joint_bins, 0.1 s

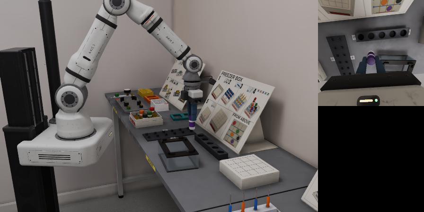R joints -12 25 112 -1 44 -12, 532 103 984, 0 -1 -100, 41 -91 1, 24. Torso joints 530. Base. Camera 554 -1178 1410, -12 95 -28, 99 12 -3

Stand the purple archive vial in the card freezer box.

119 123 135 128 125 137 45 128 128 128 128
